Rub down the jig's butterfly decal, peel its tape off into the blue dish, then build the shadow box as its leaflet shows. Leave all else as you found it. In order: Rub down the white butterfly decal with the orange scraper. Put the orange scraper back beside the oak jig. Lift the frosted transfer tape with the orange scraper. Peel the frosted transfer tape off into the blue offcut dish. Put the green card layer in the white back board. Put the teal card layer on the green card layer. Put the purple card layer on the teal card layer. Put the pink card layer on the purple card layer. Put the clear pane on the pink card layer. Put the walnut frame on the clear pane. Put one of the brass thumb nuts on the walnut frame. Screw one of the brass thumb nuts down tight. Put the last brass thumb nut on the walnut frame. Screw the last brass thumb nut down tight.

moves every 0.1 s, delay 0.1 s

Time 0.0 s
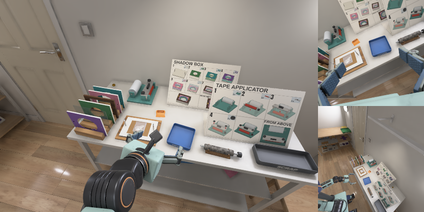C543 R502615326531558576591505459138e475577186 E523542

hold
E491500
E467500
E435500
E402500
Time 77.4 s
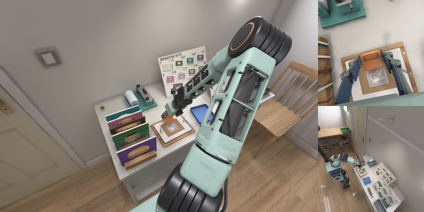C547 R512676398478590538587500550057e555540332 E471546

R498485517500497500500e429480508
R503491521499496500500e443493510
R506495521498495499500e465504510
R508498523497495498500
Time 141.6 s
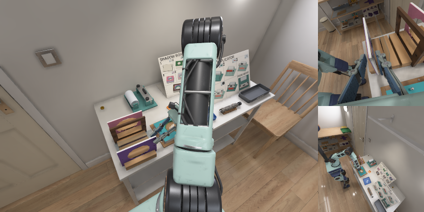C547 R496660348428558463455501589028e526540342 E471546

R501500500500500500472
hold
hold
hold
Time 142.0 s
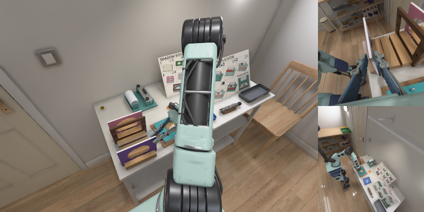C547 R496660348427558463455501589015e526540342 E471546

hold
hold
hold
hold
R500486501
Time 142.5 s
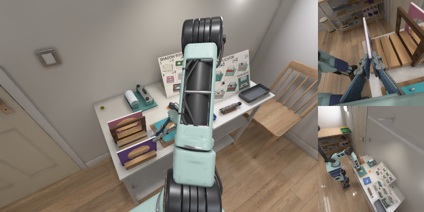C547 R496660348427558463455501589007e526540342 E471546

R500472501499501500500
R505460499496504501500e497478481
R512455499491509504500e504482483
R525457500482517507500
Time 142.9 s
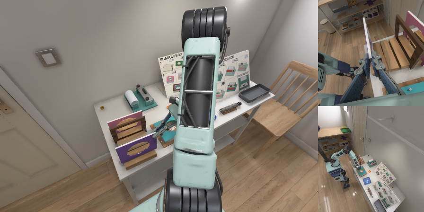C547 R497649348427557464457503590007e525533336 E471546

R538463501475523509500
R546474507472526510500
R548486513473526510500e545526510
R550496520472527510500e554530505
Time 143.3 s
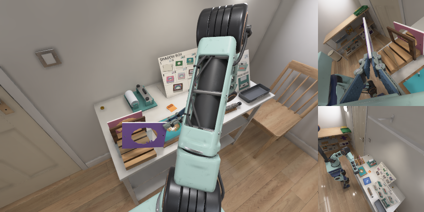C547 R511633349411538474485530594007e536534335 E471546

R550505523472527509500e557531498
R548513522470527509500e559533490
R544520519469525510500e560534482
R539531514468523512500e559540479
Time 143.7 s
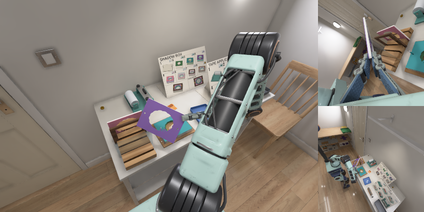C547 R532634359402519500513568572007e560548334 E471546

R534542511468522513500e551547483
R526550507469521515500e543554485
R518554505472519515500e532556489
R511556503477515513500e521556494
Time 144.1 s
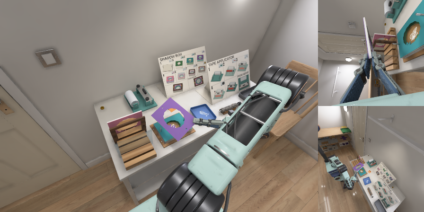C547 R547651364403505525512595527007e582569327 E471546

R506554502482512510500
R502534501490507506500
R501512500496503501500
hold
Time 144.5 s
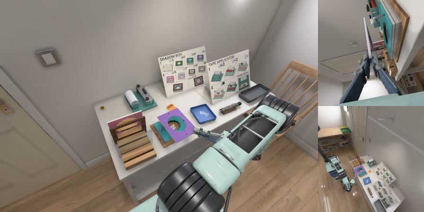C547 R550671365409498541498600501007e589590325 E471546

hold
R499513500
R499526499
R500530499
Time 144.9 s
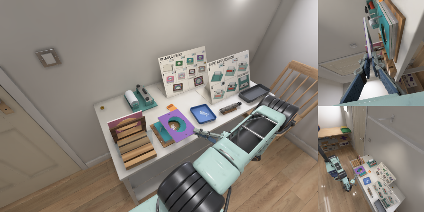C547 R551674365409500541500600499007e589591325 E471546

R500529499500501500500
R500522499
R500514499500501499510
R500507500500501499508
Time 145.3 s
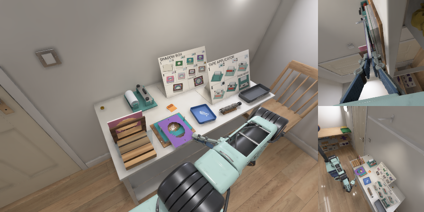C547 R551686364409499542499600500007e589603324 E471546

hold
hold
hold
hold
R514500493
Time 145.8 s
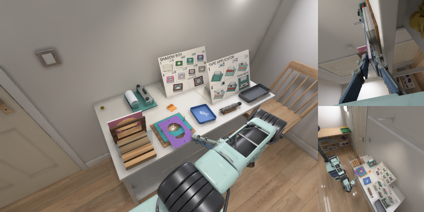C547 R551687365409500542499600500016e589605324 E471546

R527496487500499498507e510500487
R529481488498495490500e506465494
R520464493496491480513e495429508
R505457500495486474500e475412522
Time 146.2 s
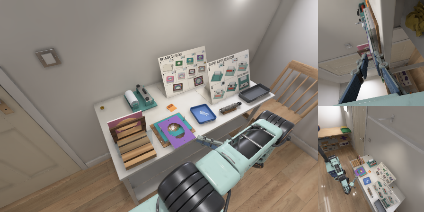C547 R559684361408506540506600499023e591599322 E471546

R493457505495482472508
R485463510496481471500
R481470512497481471509
R479475516497481470500
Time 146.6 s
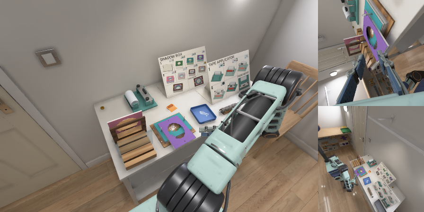C547 R558667362413546517546589498036e576562331 E471546

R479485519498482471507
R479494522500483470500
R479502523502483469500
R480510523504483469500
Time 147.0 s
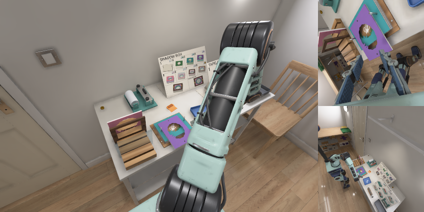C547 R549659370441580496579559514049e546538335 E471546

R481517525506483469500
R482523526509482470500e434497504
R484525524510483472500e430506506
R491516514507489483500e454506504
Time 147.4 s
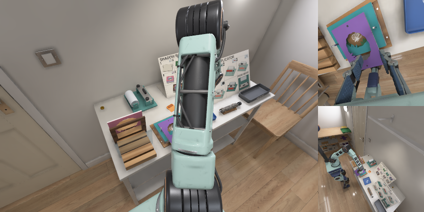C547 R541666380484599495590516541049e518532336 E471546

R497506505503496493500e482503501
Re497501500
hold
R499502500500500501495
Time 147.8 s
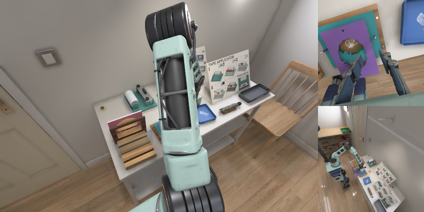C547 R539670384500600500587500549049e506534337 E471546

R498515500500499501500
R496528500500499501500
R497529500
R499521501
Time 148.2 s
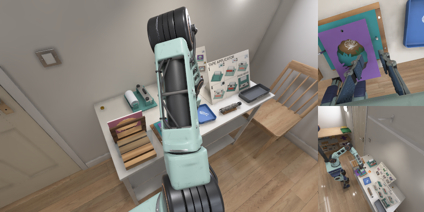C547 R538676384499600500586501550044e508538340 E471546

R499510500
hold
hold
R501499500500500500468
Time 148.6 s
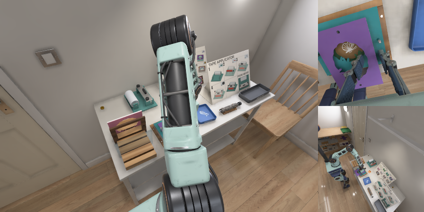C547 R537682384499600500586501550044e509541343 E471546

hold
hold
hold
hold
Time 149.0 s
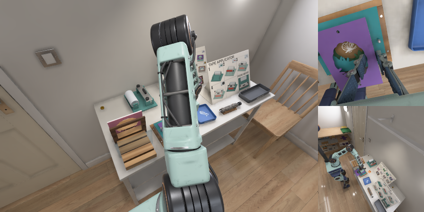C547 R538682384499600500586501550026e509541343 E471546

hold
hold
hold
R500485500
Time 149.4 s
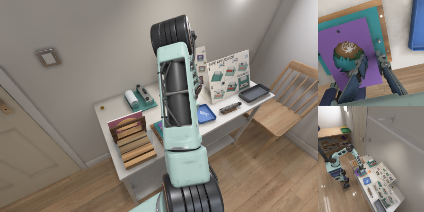C547 R538682384499600500586501550026e509541343 E471546

R499470501500499500500
R497470504500492500500
R496480509499484500500e490495494
R494490515499475500500e488503501
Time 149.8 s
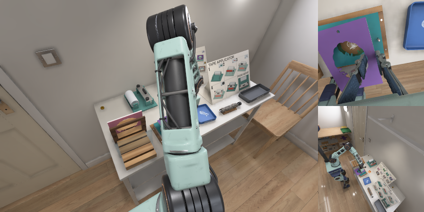C547 R537672385499600500582500557026e507535338 E471546

R490497518500469500500e490507504
R489500517501467500500e490508505
R488499516501466500500e493506503
R487499513501466500500e493505502
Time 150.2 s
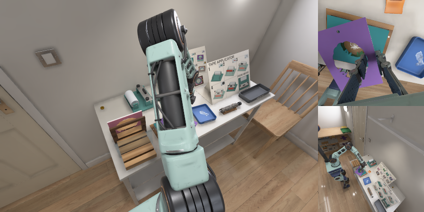C547 R533670392500600500547500588026e502538339 E471546

R486499512501465500500e490505502
R485499510501466500500e492503501
R485499507500466500500e492503500
R485499504500466500500e493501499
